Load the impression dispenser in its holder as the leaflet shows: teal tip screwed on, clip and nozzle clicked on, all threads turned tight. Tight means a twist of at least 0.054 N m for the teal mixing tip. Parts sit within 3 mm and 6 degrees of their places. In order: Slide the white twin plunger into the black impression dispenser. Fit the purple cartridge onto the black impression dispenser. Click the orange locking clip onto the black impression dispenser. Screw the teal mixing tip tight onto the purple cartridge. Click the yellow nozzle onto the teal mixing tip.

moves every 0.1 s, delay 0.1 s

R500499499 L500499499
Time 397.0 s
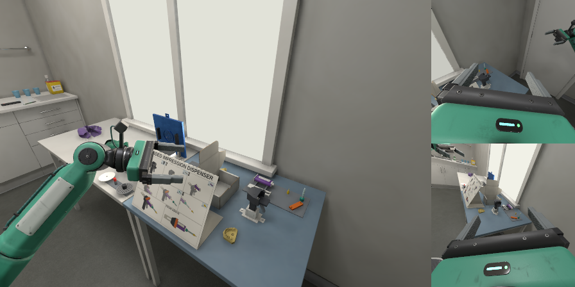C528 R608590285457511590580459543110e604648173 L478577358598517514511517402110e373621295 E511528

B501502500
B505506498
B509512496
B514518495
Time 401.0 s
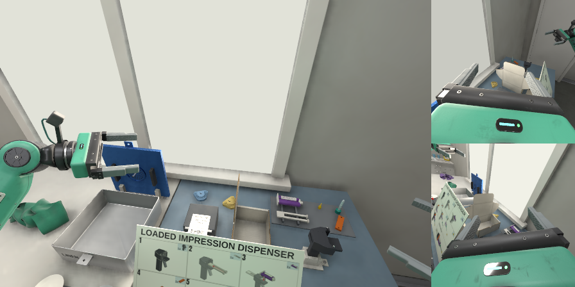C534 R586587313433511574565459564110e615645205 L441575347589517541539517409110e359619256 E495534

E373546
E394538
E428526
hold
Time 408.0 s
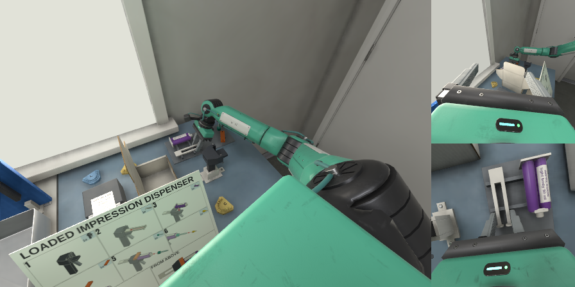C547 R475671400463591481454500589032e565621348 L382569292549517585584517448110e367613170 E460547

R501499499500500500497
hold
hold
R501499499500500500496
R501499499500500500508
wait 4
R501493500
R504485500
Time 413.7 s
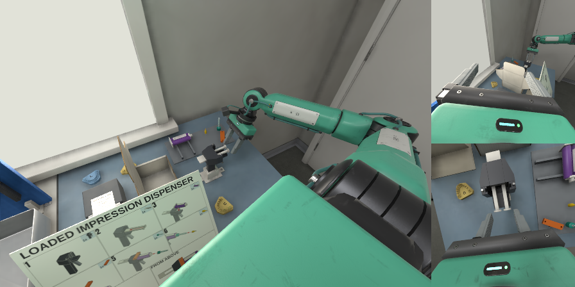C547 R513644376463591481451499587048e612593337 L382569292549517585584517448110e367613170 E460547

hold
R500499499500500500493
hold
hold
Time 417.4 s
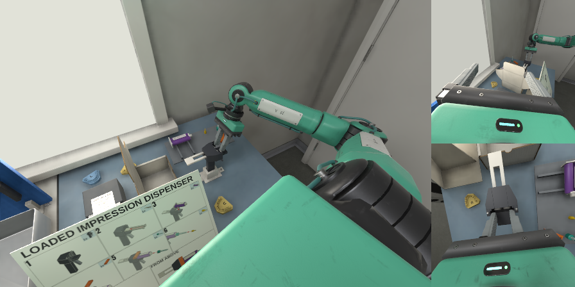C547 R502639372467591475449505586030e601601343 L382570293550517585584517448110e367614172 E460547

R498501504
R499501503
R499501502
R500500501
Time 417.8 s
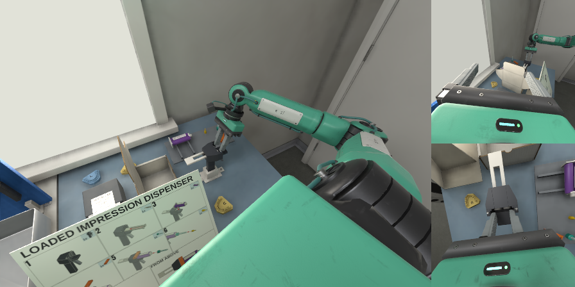C547 R502639372467591475449505586030e601601343 L382570293549517585584517448110e367614171 E460547

R500500500
hold
R501499499
R501500499
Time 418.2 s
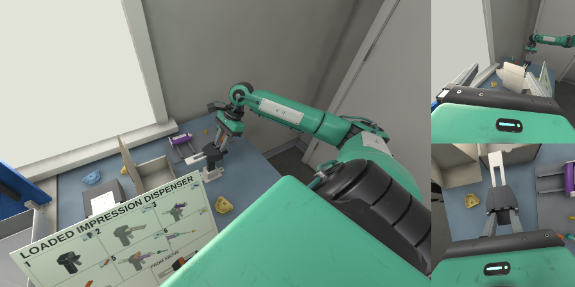C547 R502639371467591475449505586030e602601342 L382570292549517585584517448110e367614171 E460547

R500501498501500500500
R500503498502500499500
R499504497502501499500
R499504497502501500500
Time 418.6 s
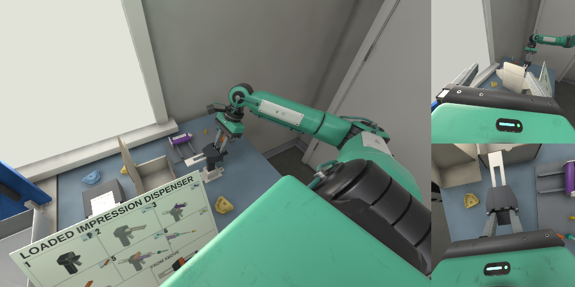C547 R502640371468592476449504586030e603601342 L382570292549517585584517448110e367613170 E460547

R500504497503500500500
R500502498
hold
R500500499500500500493
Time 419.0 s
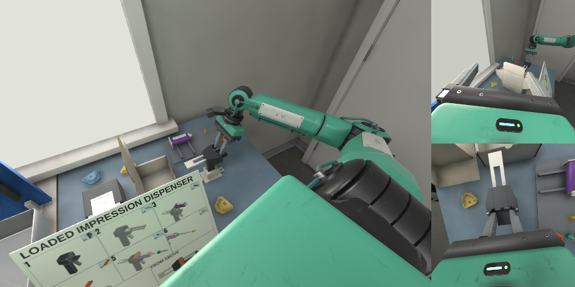C547 R502641370468592479449502586030e603601341 L382570292549517585584517448110e367613170 E460547

hold
R500499499500500500493
hold
hold
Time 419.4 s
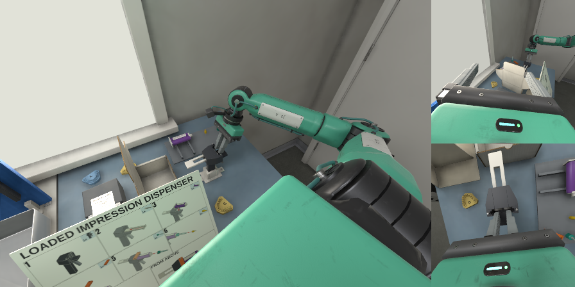C547 R502641370468592478449503586016e603601341 L382570292549517585584517448110e367613170 E460547

hold
R503495500501501502500
R505490502501502503500
R506485506501502503500
R503482511500501503500
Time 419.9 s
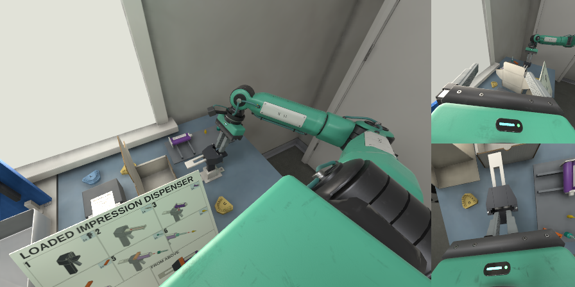C547 R503640370466592480450501587016e605599341 L382570292550517585584517448110e367613170 E460547

R492485521500501502500
R480490531500501501540
R469499536500501500540
R463506536500501500540
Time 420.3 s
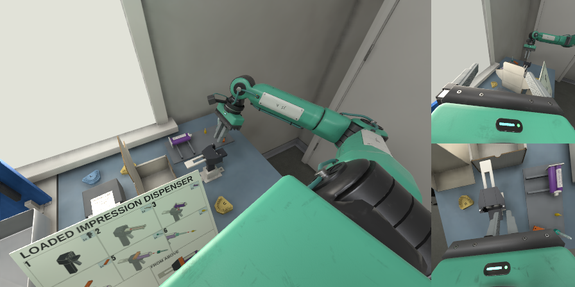C547 R499634380463591480452499588022e599601344 L382570292549517585584517448110e367613171 E460547

R460513533501500500521
R459518530501500500500e445519515
R458522526501501500500e446517511
R458526523e448514509
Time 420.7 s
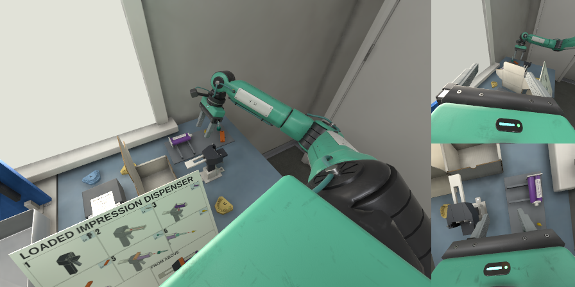C547 R483639394463591480452500588064e577609351 L382570292549517585584517448110e367613170 E460547

R459529521501501500500
R459531520
R462529519
R466526516501501500500
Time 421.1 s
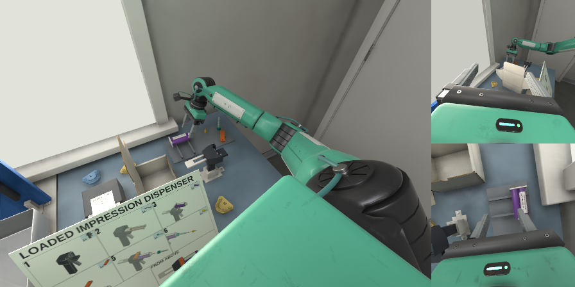C547 R465650404463591480453500588064e556613355 L382569292549517585584517448110e367613170 E460547

R475519512
R485511507
R495505504
hold
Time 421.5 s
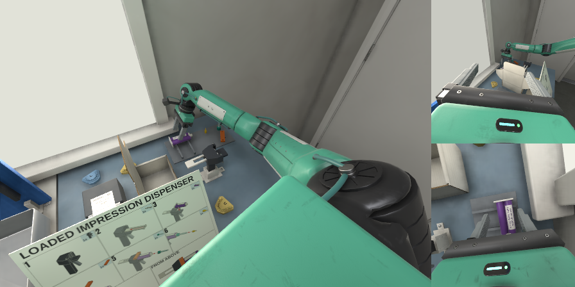C547 R454659409463591481454500589064e542613355 L382569292549517585584517448110e368613170 E460547

hold
R501499499
R500500499
R500504499
R500510499500501500500
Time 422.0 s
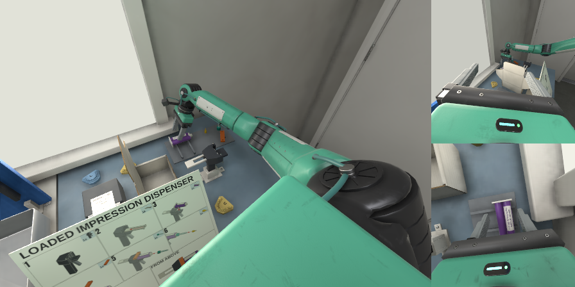C547 R453659410462591481454499589064e541613355 L382569292549517585584517448110e367613170 E460547

R501518499
R501522499
R500519499
R500512499
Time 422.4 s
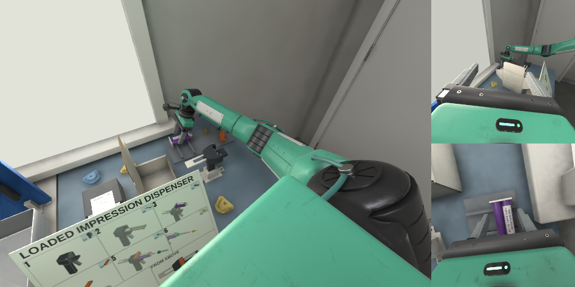C547 R453666410462591481455499589064e540615354 L382569292549517585584517448110e367613170 E460547

R501505499
hold
hold
R501499500500500500496
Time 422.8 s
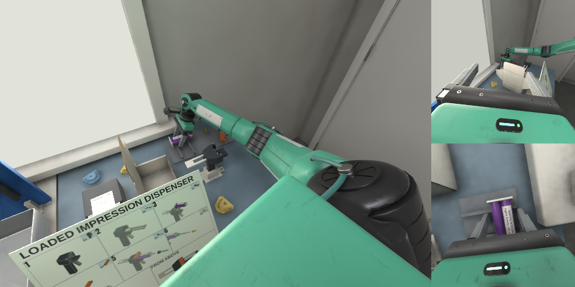C547 R453670410462591481455499589064e540616354 L382569292549517585584517448110e367613170 E460547

hold
R501499499500500500496
R501498499500500500496
R501498499500500500496
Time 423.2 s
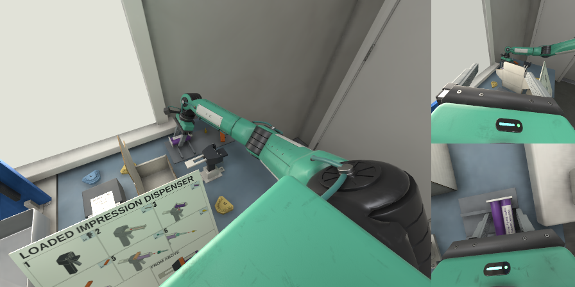C547 R453670410462591481455500589059e540616354 L382569292549517585584517448110e367613170 E460547

R500499499501500500496
R500499499501500500496
R501499499500500500496
R501499500500500501496
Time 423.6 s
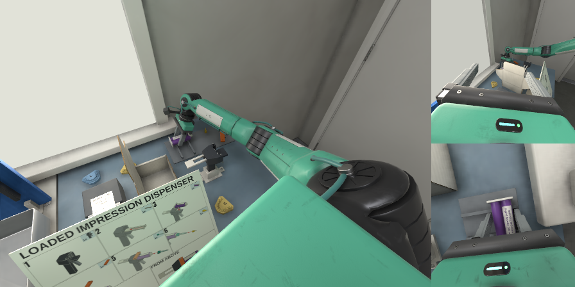C547 R453670410463591482455499589051e540616354 L382569292549517585584517448110e367613170 E460547

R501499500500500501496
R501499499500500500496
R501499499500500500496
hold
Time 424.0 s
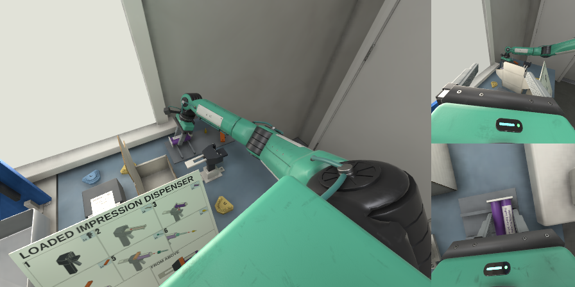C547 R453670410462591482455499589044e540616354 L382569292549517585584517448110e367613170 E460547

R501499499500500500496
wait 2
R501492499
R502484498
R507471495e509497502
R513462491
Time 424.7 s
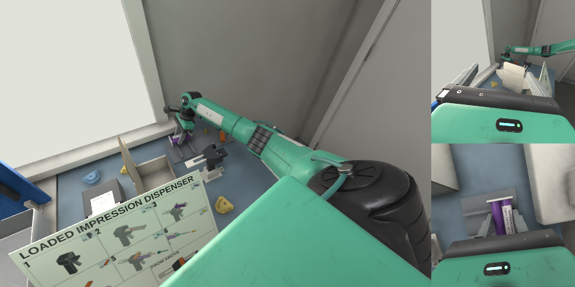C547 R453667410462591482455499589043e541615354 L382569292550517585584517448110e367613170 E460547

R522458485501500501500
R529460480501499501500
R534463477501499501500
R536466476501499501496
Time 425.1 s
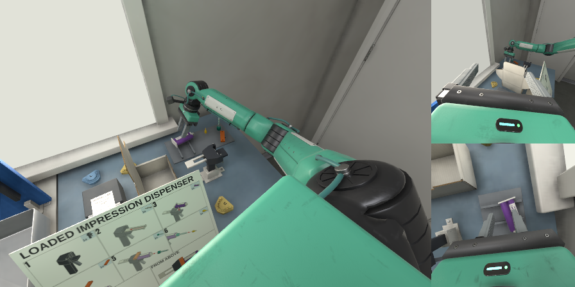C547 R462651404461591484454497589040e555614355 L382569292550517585584517448110e367613170 E460547

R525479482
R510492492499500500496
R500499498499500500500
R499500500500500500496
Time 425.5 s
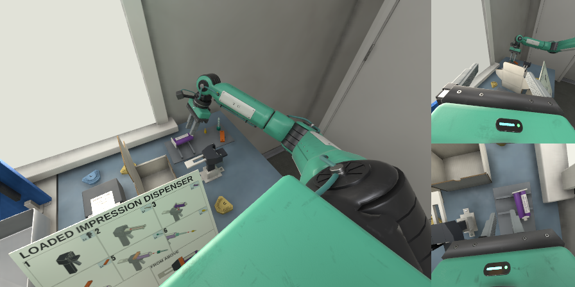C547 R471642397461591484454495589032e567612354 L382569292549517585584517448110e367613171 E460547

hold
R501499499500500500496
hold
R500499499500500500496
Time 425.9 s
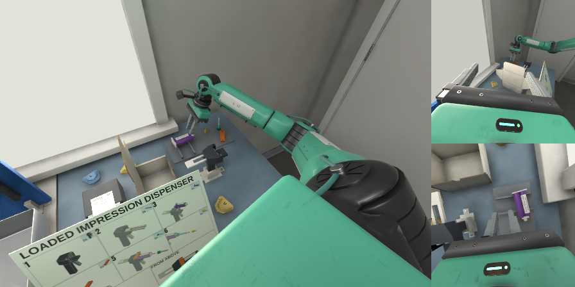C547 R471642397461591484454495589024e568612353 L382569292550517585584517448110e367613170 E460547

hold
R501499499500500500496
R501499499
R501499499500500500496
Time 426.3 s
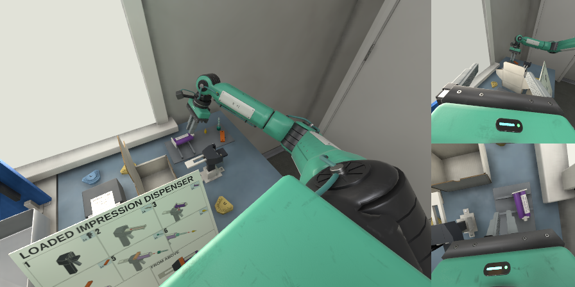C547 R471642397461591484454496589016e568612353 L382569292549517585584517448110e367613170 E460547

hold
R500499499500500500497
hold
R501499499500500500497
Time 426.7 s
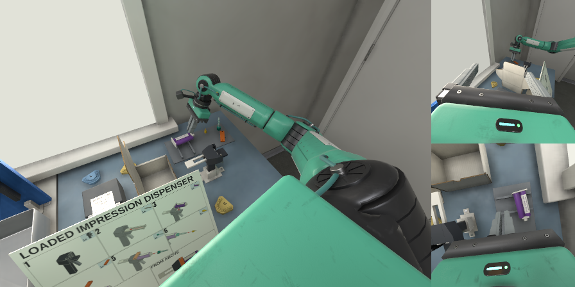C547 R471642397461591484454496589007e567611353 L382569292549517585584517448110e367613170 E460547

hold
R500500500500500500540
R497503502500499500540
R492508505499498500540
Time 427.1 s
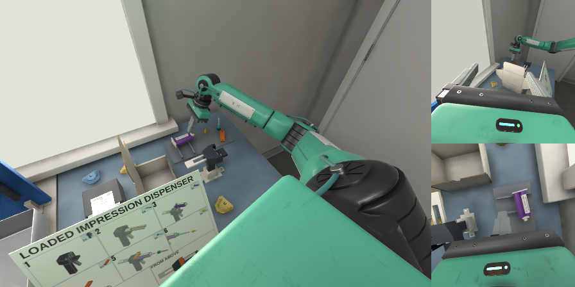C547 R471642397461591484454496589002e567612354 L382569292549517585584517448110e367613170 E460547

R485516511498497501540
R478524517498496501500
R475529519498495500500
R475527518498495500500
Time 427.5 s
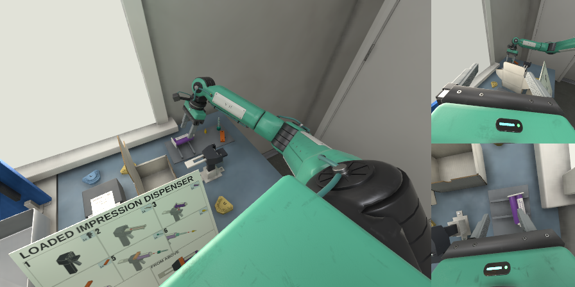C547 R465649402461590480450498587064e558613355 L382569292549517585584517448110e367613170 E460547

R482519513498496500500
R489511508
R496504503500499501500
R500501500
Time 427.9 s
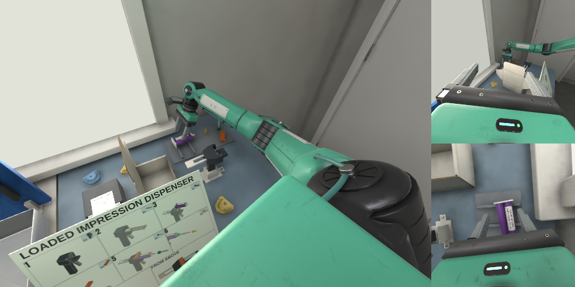C547 R457658408463589475445501584064e544612356 L382569292549517585584517448110e368613170 E460547

hold
hold
R500501499499500500500
R500504499497500500500
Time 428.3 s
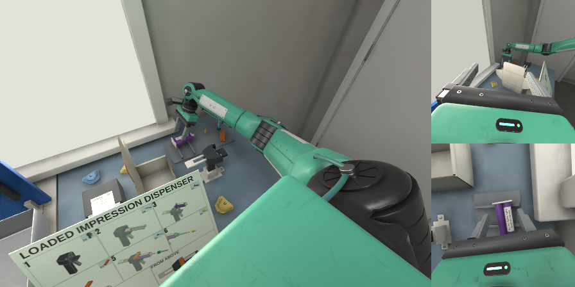C547 R457659409462589474445500583064e543612356 L382569292549517585584517448110e367613170 E460547

R500509499495500501500
R501514499495500501500
R501517499496500501500
R501516499
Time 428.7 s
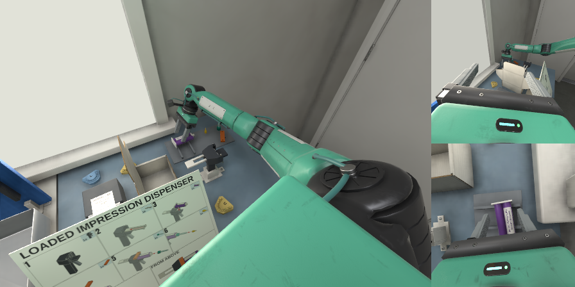C547 R456663409461587469445505583064e540612356 L382569292549517585584517448110e367613170 E460547

R501513499
R501510499
hold
R501501499
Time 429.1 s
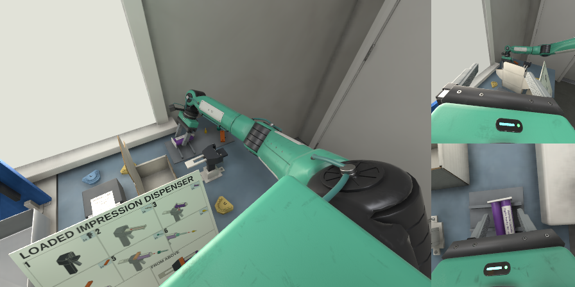C547 R456669409461586468445506583064e538613355 L382569292549517585584517448110e367613170 E460547

hold
R501499499500500500496
hold
R501498499500500500496
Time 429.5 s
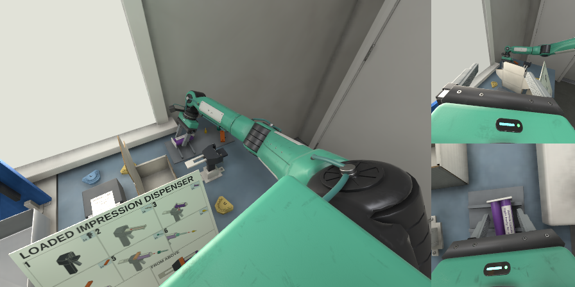C547 R456670409461586468445506583060e538613355 L382569292549517585584517448110e367613170 E460547

R501499499500500500496
R501499500500500500496
R500499500500500500496
R500498499500500500496
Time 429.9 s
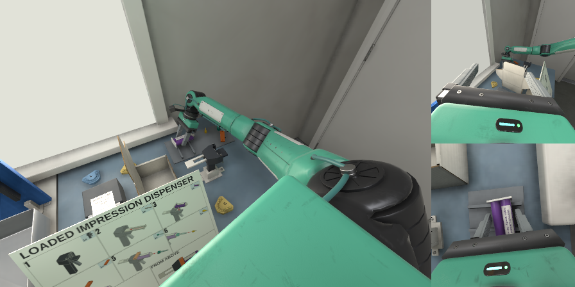C547 R456669409461586467445506583052e537613355 L382569292549517585584517448110e367613170 E460547

R501499498500500500496
R501499499500500500496
R501499499500500500496
R501499499500500500496
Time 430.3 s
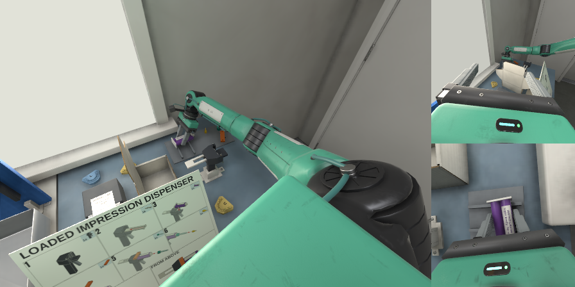C547 R456669409461586467445507583044e537613355 L382569292549517585584517448110e367613170 E460547

R501499499500500500496
hold
R501499499500500500496
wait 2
R501493499
R502485498
R506472496501500501500
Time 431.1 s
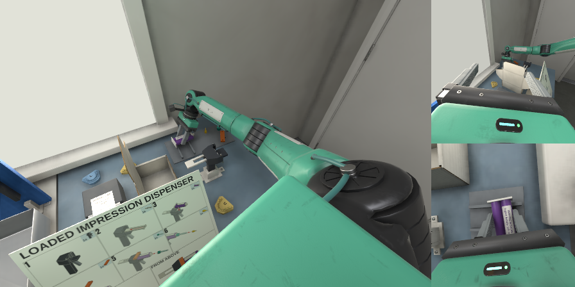C547 R457668408462586467445507583043e538613355 L382569292549517585584517448110e368613170 E460547

R512462492502501501500e523500501
R521458486502501500500
R527459481502501500500
R532462479503501501500
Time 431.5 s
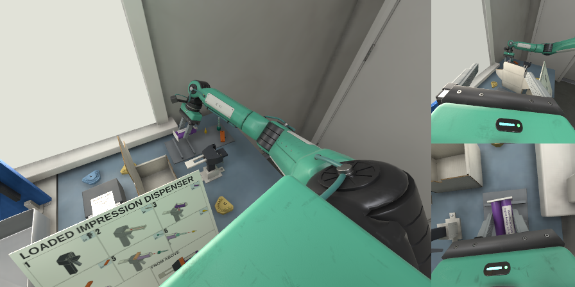C547 R463653404461587471446504584043e549613355 L382569292550517585584517448110e368613170 E460547

R534465477503501501500
R537468475502501501500
R538471473502501500500
R540476471502501500500e547491488
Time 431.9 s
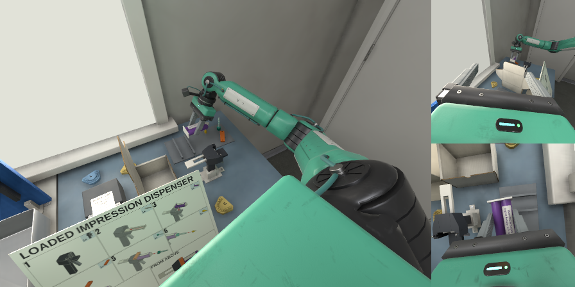C547 R477639395459588476447499585043e570611353 L382569292550517585584517448110e367613170 E460547

R541480471503501501500
R543486470503501501500
R543492470504502501500
R539499472505503501500
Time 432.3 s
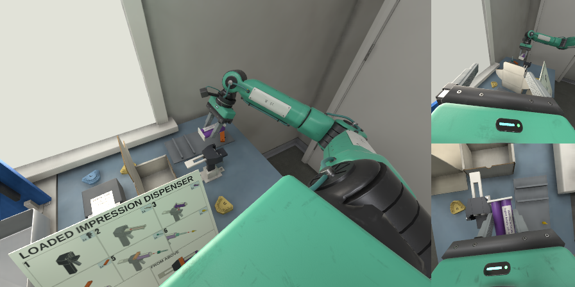C547 R495631382458589481449494586043e592604347 L382569292550517585584517448110e367613170 E460547

R533503476506502501500e546466478
R524504482505502500500
R514503489503501500500
R506501495
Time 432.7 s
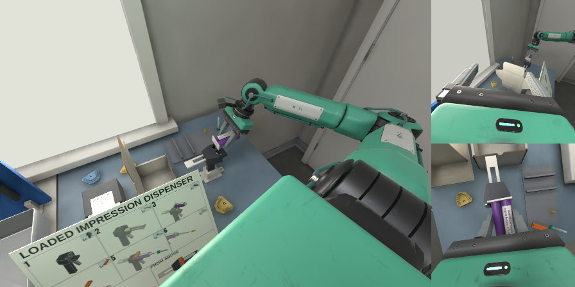C547 R506633374457590490452487587043e612590338 L382569292550517585584517448110e367613171 E460547

R502500498
hold
hold
hold
hold
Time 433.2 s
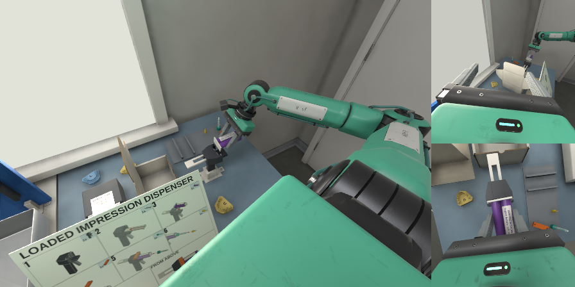C547 R507633373457590490452487587043e615587337 L382569292549517585584517448110e367613171 E460547

R500502498499500500490
R499505497498499500500
R499507497
R500507498
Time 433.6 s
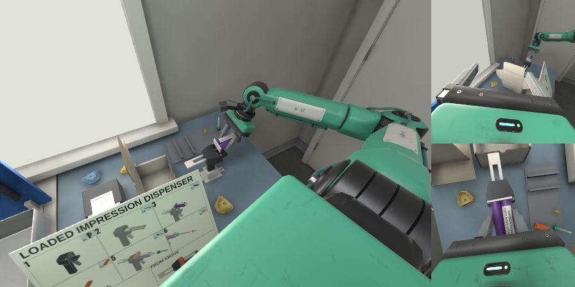C547 R507635373457589488451488586043e614588337 L382569292549517585584517448110e367613171 E460547

R500507498499500501500
R501505498499500500500
R501503498498500499500
R501501499496500498500
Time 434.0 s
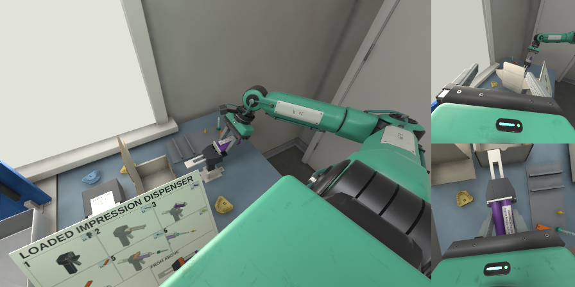C547 R507638372457589487451489587043e614590337 L382569292549517585584517448110e367613171 E460547

R500501499494500496500
R500502499493500496500
R500506499495500497500
R500511499
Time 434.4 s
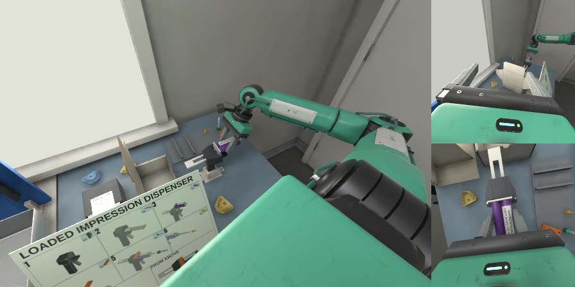C547 R507640372461590479451500587043e610594339 L382569292549517585584517448110e367613170 E460547

R500512499
R501510499500500500500
R501507500
hold
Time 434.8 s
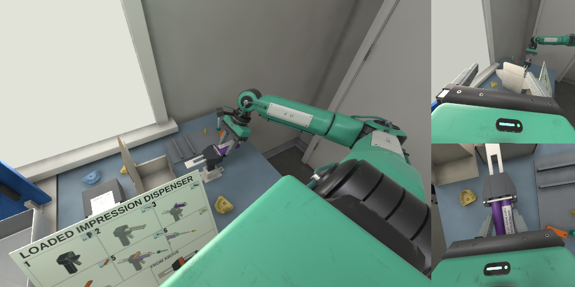C547 R507644373462590477451502587043e609597339 L382569292549517585584517448110e367613171 E460547

R500501500
hold
R500501500502500500519
hold
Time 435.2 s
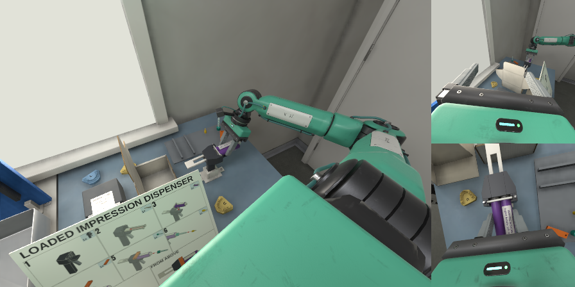C547 R507645373462589476451502587045e608597339 L382569292549517585584517448110e367613171 E460547

hold
hold
R501497498
R500492499
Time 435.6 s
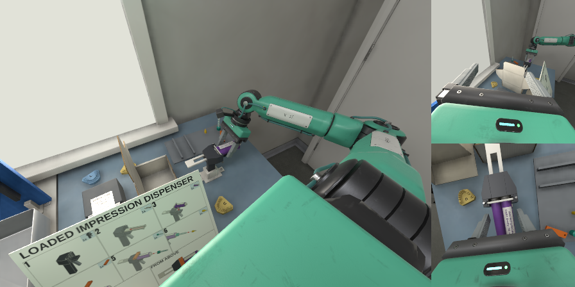C547 R507645373462590478450501587062e609597338 L382569292549517585584517448110e367613171 E460547

R500486500500501500500
R500481502500504500500
R500480504500507500500
R499483508499512499500
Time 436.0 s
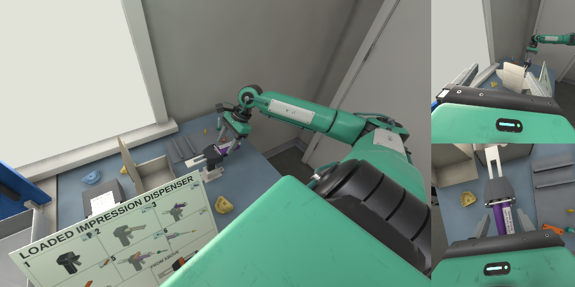C547 R507639373461590479454501589062e609595339 L382569292549517585584517448110e367613170 E460547

R499488511499516499476
R499492513500518499500
R499495513500519499500
R499496514500519499500
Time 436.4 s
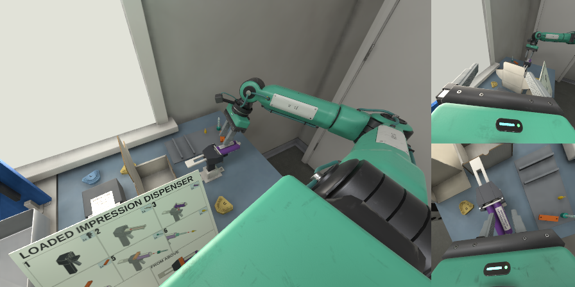C547 R506635379459590488476502597038e610592340 L382569292549517585584517448110e367613170 E460547

R499497514500519499500
R499498514500519499500
R499500514500519499500e495508501
R499501515500519499500
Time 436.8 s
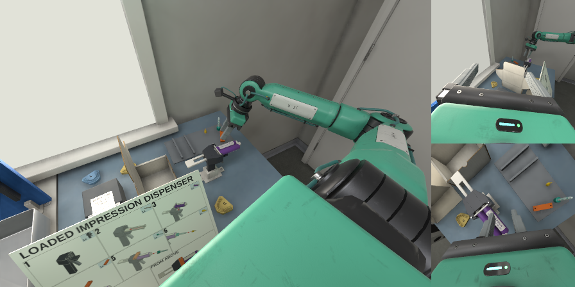C547 R505634385458591499504503600038e610592340 L382569292549517585584517448110e367613171 E460547

R500502515500519499500
R500503515500519499500
R500504515500519499500
R500505515500519499500
